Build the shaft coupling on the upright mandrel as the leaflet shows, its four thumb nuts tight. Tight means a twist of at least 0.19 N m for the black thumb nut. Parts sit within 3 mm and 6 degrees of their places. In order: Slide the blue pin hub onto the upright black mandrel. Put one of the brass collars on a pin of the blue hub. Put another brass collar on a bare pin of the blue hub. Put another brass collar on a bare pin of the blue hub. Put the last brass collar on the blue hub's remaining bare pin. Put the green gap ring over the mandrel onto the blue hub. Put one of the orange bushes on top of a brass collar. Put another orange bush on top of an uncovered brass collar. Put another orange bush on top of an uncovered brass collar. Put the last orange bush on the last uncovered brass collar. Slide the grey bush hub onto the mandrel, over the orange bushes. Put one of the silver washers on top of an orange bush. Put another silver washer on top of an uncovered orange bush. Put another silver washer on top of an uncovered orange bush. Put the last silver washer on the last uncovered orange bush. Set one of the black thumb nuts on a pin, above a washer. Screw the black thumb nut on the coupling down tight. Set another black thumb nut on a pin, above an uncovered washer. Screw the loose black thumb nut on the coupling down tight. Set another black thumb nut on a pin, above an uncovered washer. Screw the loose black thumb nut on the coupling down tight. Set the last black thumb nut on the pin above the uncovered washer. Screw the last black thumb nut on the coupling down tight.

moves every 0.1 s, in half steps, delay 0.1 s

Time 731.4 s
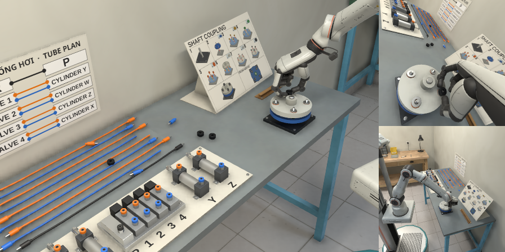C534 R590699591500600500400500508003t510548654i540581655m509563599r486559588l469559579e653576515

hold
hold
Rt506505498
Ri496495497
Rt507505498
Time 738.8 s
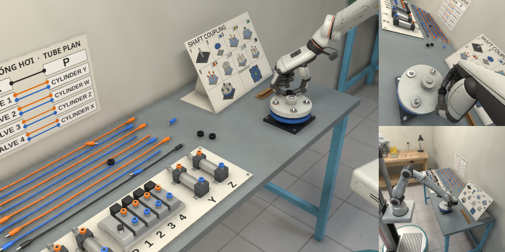C534 R589700591500600500400500508009t521544655i525585657m509562607r487556596l471556586e653576515

Rt503496500i500505500
Rt502496500
hold
hold
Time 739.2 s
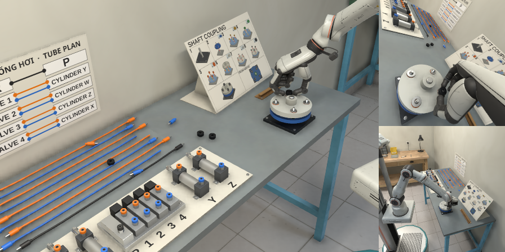C534 R590700591500600500400500508016t524539654i525590657m509562607r487556596l471556586e653576515

hold
Rt500501500
Ri499502500m500500499r500501499l499500500
Rt501502500r499501498l499500499
Rt500501500i499502500
R501498498500488500500t500499500i499503500
R501496498500474500500l500499500
R501496498500468500500
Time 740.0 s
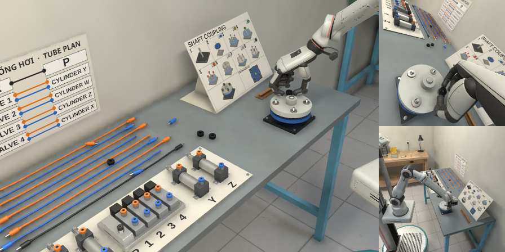C534 R589699591500600500400500502017t524540654i524593657m509562606r486557594l470556585e653577517

R501496496500466500500
R501496496498466499500
R501498498498468499500
R501498498500478500500
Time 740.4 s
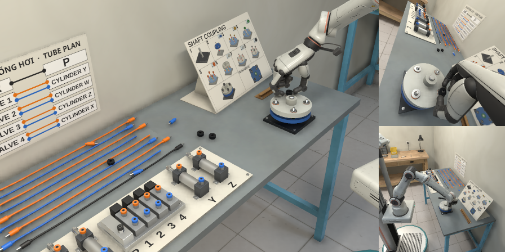C534 R589699591500600500402500479018t524539654i524594657m509562606r486557594l470555585e651580521

hold
hold
hold
hold
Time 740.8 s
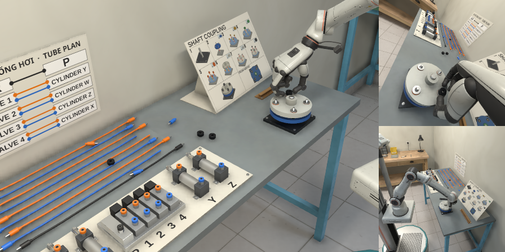C534 R589699591500600500405500470018t524539654i524594657m509562606r486557594l470555585e650581523

Rt501506500i501495500
hold
Rt500505500i500495500
Rt499498500i500495500
Rt500497500i501495500
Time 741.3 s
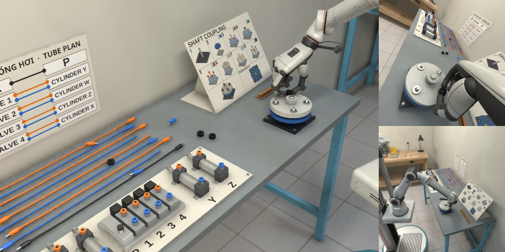C534 R589699591500600500405500470012t525543655i525590657m509562606r486557594l470555585e650581523

Ri501495500
Rt500502499i500498499
Rt501510496i501492495m500500496r500501497l501501497
Rt501516495i502487493m500499495r500500496l501501496
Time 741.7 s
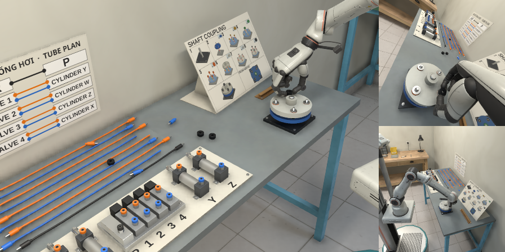C534 R589699591500600500405500470012t524541655i525586657m509562606r486557594l470555585e650581523

Rr500500496
Rt501514495i502486494m500500495r500500496l501501496
Rt502514495i503486494m500500495r500500496
Rt502515494i503485493r500501496l501501497
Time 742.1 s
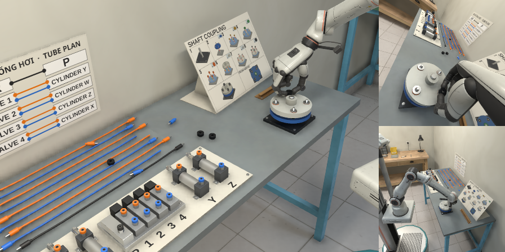C534 R589699591500600500405500470008t524544654i525585656m509562599r486557589l470557580e650581523

Rm500500496r500501496l500501497
Rm500500496r500501496l500501497
R500498500500504500500m500500496r500501496l500501497
R500498500500516500500m500500496r500501496l500501497
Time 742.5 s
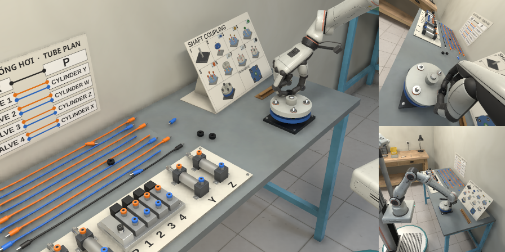C534 R589699591500600500405500470007t525544654i526584656m509562594r486558585l470558576e650581523

R502498501500526500500t501516493i502484492m500501497l500501497
R503498499500530500500t502517493m500501497r499502498
R503498499500532500500i503484492m500502498r499502498
R502496501500530500500t503516493i503485492
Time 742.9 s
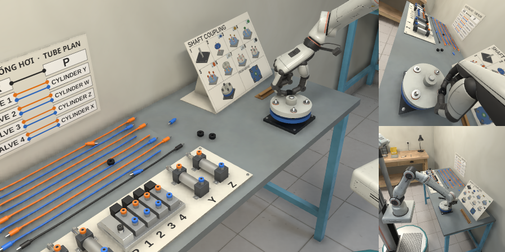C534 R589699591500600500401500489008t523545654i525584656m509563590r486559580l469559573e652578518

R502498501500524500500t503512496i502489495m500501499r500502498l500500499
R502498501502514501500t504514495i502487494
Rt505516493i503485493r500501499
R503498499t505518492i503483492
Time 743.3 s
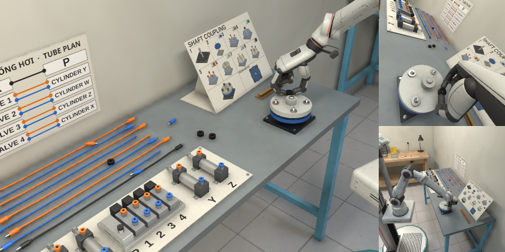C534 R589699591500600499400500504009t522544654i525584656m509564589r486561579l469560572e653577516

Rt505519491i503482491
hold
Rt506519491
hold
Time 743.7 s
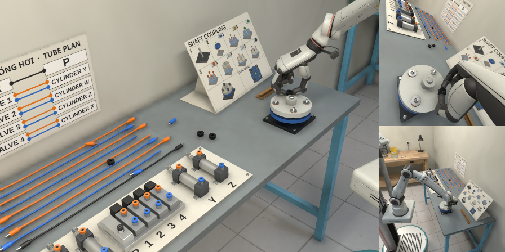C534 R589699591500600500400500504008t522545654i525584656m509564588r486561579l469559572e653576515

R502496501
hold
hold
R503496499500514500500
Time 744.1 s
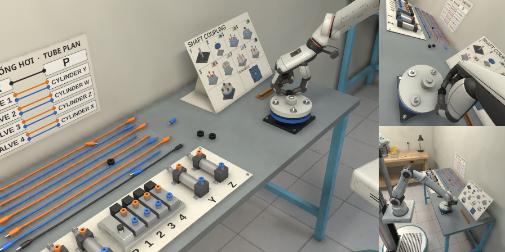C534 R590699591500600500400500503008t523545654i525584656m509564588r486561579l469559572e653576515

R503496499500526500500
R503496499500518500500
hold
hold
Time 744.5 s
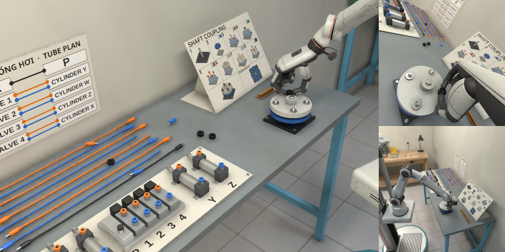C534 R590699591500600499401500515008t522545654i525584656m509564588r486561579l469559572e654575513

hold
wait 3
R500494500500510500500
R502494501500518500500
hold
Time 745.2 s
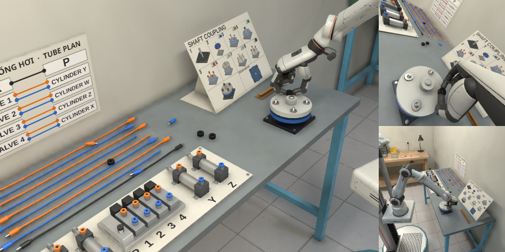C534 R590699591500600499402500521008t522544654i525584656m509564588r486561579l469559572e654574512

hold
R503496499501510498500
R503496499500516500500t506520491i503483492l501500501
R503496499500512500500
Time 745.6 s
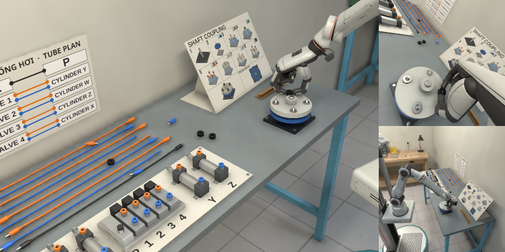C534 R590699591500600500403500526008t522544654i525584656m509564588r486561579l469559572e654574511

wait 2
Rt505515494i502487494
Rt502505498i501495498
Rt500499500i500501500
Rt500499500
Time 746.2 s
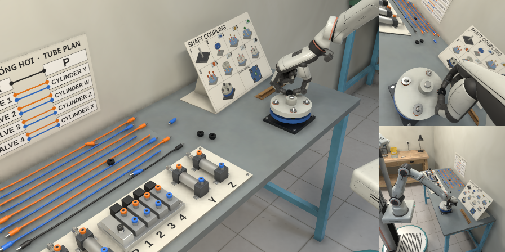C534 R590698591500600500404500529010t522543655i525585657m509564588r486561579l469560572e654573509

Rt500499500i499502500
Rt501498499i500502499
Rt500494501i499507500m500499503r500499502l500499502
Rt501493500i499509499m500499508
Rt501497500i499506500m500499508r500497508l501497507
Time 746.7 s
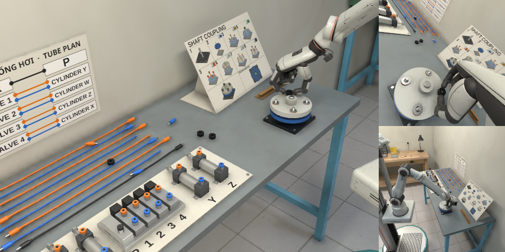C534 R590698592500600500405500530015t522540654i525589656m509564589r486561579l469559572e654573509

Rt502502500m500500509r500498505l501498504
Rt501503500m500500508r500498509l501498508
Rm499499507r500499507l501499506
Rm499499505r500499507l501499506
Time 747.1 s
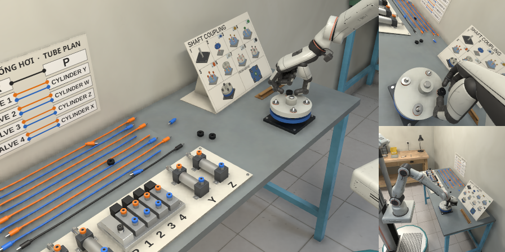C534 R590698591500600500405500530019t524538655i524595656m509563602r486558589l469556580e654573509

Rr500500503
Rm500500501
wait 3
R501500498
hold
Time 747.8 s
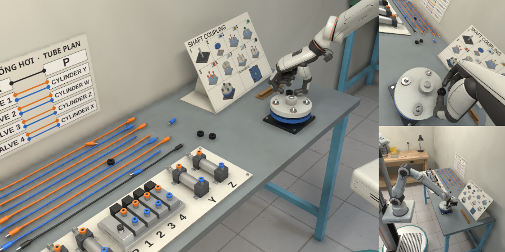C534 R590699591500600500405500530018t524539655i524595656m509561605r486557593l470555585e654573509

hold
hold
R500480500t500498500i500501500
R496460499502504501500
R475450487502514501500
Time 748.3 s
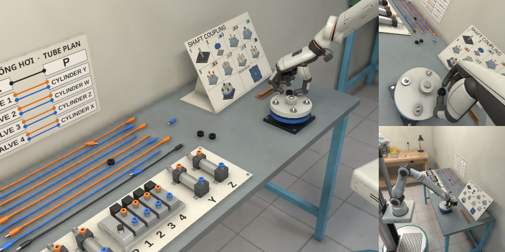C534 R589696592500600500405500530019t524538655i524595656m509561605r486557593l470555585e655572507

R452454469500524500500
R432474460500528500500
R427496456500530500500
R437506462500528500500
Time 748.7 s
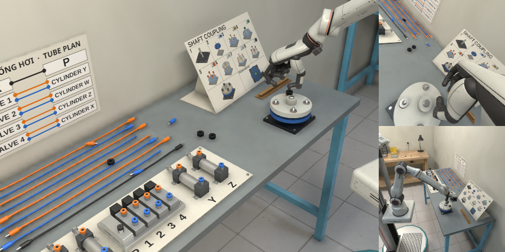C534 R580689586500600500410500544020t524537655i524596656m509562605r486557593l470555585e655570500

R451504471502524501500
R457504473500520500500
R460506475499518502500
R465504479501518503500
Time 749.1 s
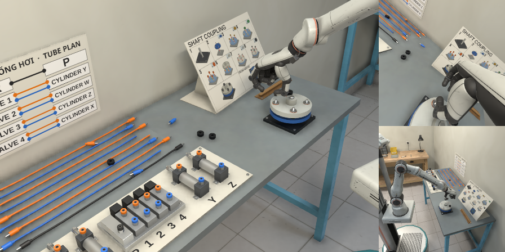C534 R566691579501600500422501562020t524537655i524596656m509562605r486557593l470555585e651570496

R469504480500518500500
R467502479500516500500
R467502479499516502500
R468504477499518502500
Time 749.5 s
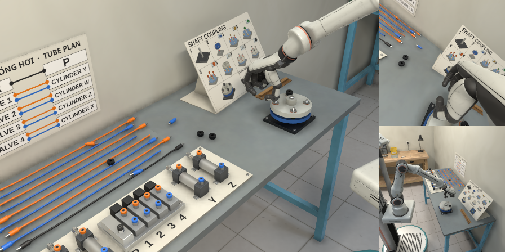C534 R559692575501600500429501571020t524537655i524596656m509562605r486557593l470555585e648570495

R467504479500518500500
R465504479502518501500
R458504476502522501500
R446508467500528500500
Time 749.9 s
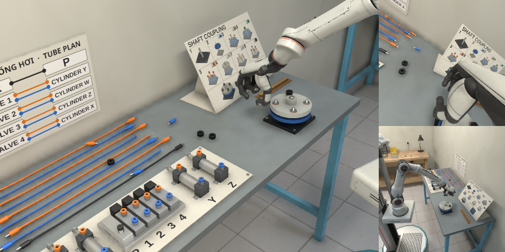C534 R550693570500600500441500581020t524537655i524596656m509562605r486557593l470555585e642572495

R433508462500534500500
R430510459500536500500
R427512456502536501500
R425516455502534501500
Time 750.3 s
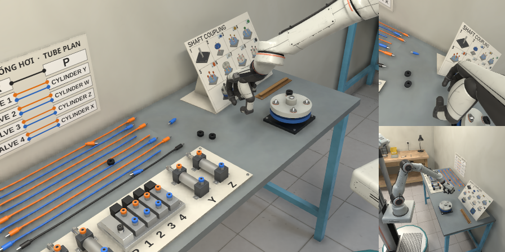C534 R535695562500600500464500593020t524537655i524596656m509562605r486557593l470555585e629577494

R428526458500532500500
R439546464500530500500
R460554475500522500500
R481546487499512502500
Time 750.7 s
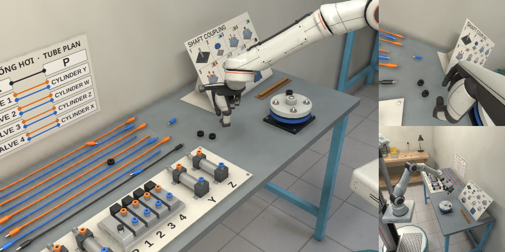C534 R521702554500600500485500599020t524537655i524596656m509562605r486557593l470555585e616585493

R495530496499504502500
hold
R502500501
hold
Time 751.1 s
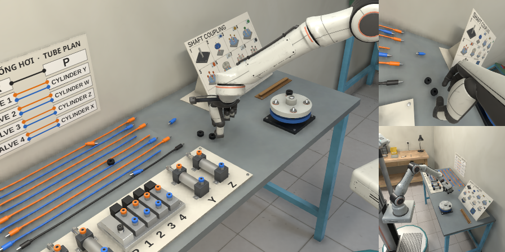C534 R518709553500600500491500600020t524537655i524596656m509562605r486557593l470555585e610590494

R503498499
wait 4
R504496500
hold
hold
hold
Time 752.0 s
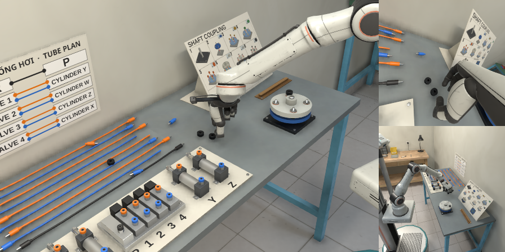C534 R519709553500600500491500600020t524537655i524596656m509562605r486557593l470555585e610589494

R493512502
R483526505
R486536503
R493536502
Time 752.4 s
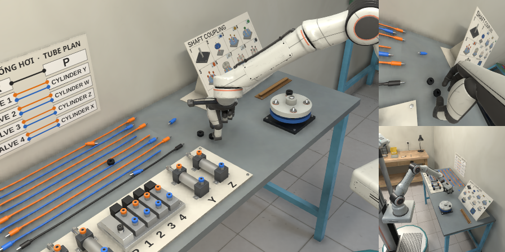C534 R516714553500600500491500600020t524537655i524596656m509562605r486557593l470555585e607593495

R500528500
R502518501
hold
hold
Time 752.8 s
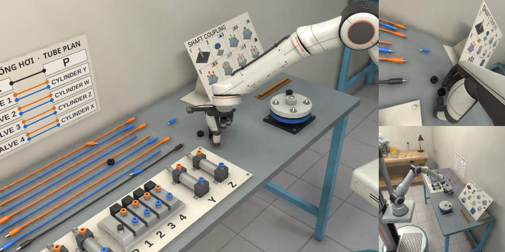C534 R515718554500600500491500600020t524537655i524595655m509562605r486557593l470555585e605595495

Rt501504500i500499501
Rt501510500i501493501
Rt500513500i501489501
R503504497i501489501
Rt500495500i500501501
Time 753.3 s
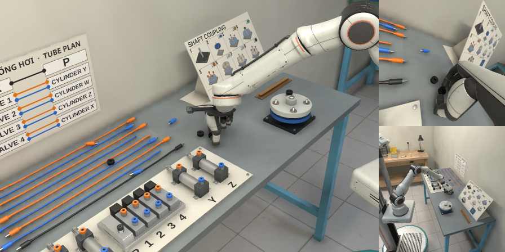C534 R515718554499600501491499600008t524546655i525589656m509561605r486557593l470555585e605595495

Rt501496498i500499499m500500499r500500499l500500499
Rt501500497i500496497m500500496r500500496l501500496
Rt501507497i501492497m500500495
Rm500500495r500500496l501501496
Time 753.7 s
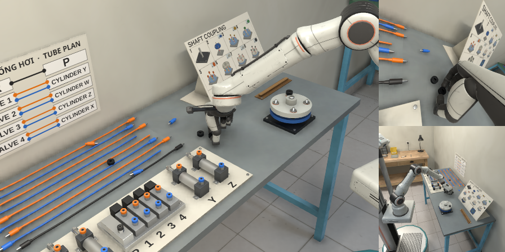C534 R515719554499600501491499600011t525543654i525588655m509561604r486557592l470555583e605595495

Rm500500495r500500496l501501496
Ri501495500m500500496r500500496
Rm500500496r500501496l501501497
Rt501506499i501494499m500500496r499501496l500501497
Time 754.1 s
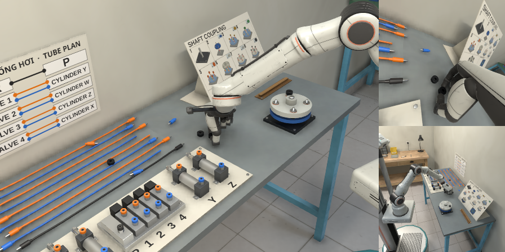C534 R515719554500600500490500600008t525544653i525586655m509562597r486557587l470556578e605595495

R503500499t501507498m500500496r499501496l500501497
R503492499m500500496r499501496l500501497
R504478500
R508456501m500502498r500502498l500501498
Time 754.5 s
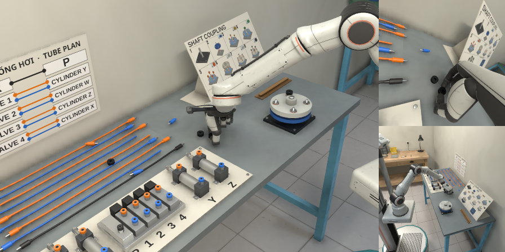C534 R515718554500600500491500600008t525544654i526586656m509562592r486558582l470558574e605595495

R518436503
R540424508
R565424515m500501499r499502499l500501499
R588442522
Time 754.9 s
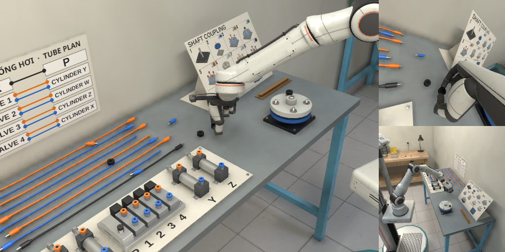C534 R521704555499600501490499600009t525545654i525586656m509564590r486560580l469559573e616585494

R599464526
R603474528
R604474526
R605474526
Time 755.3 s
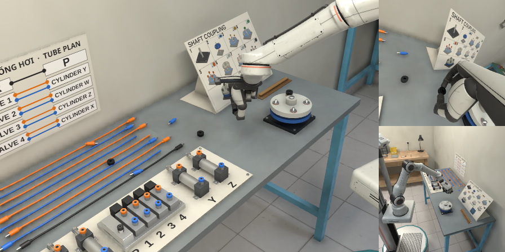C534 R543696561499600500490500600009t525545654i525586656m509564589r485561579l469560572e633575492

R605474526
R605476526
R605476528
R607476529
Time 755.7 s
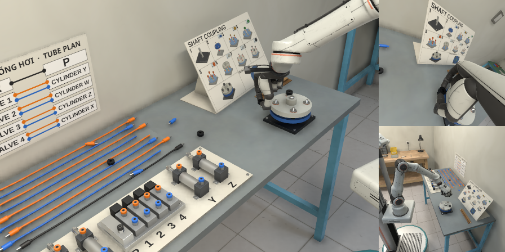C534 R563692566499600500490500600009t525545654i525586656m509564589r485561579l469560572e646570489

R603476528
R605476526
R603480528
R597502525
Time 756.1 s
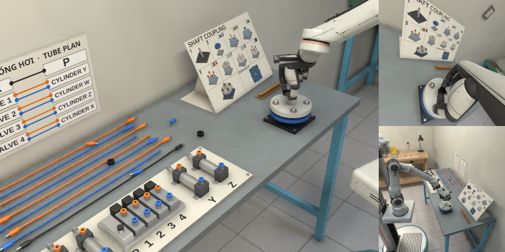C534 R586687572499600500490500600009t525545654i525586656m509564589r485561579l468560572e661566482

R583524522
R555538514
R524538505
R506524500
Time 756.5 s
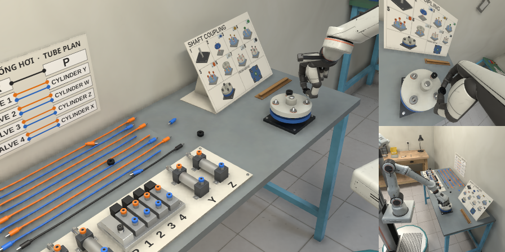C534 R604692576499600499490501600009t525545654i525586656m509564589r485561579l468560572e665566480

hold
R500498500501500498500
hold
hold
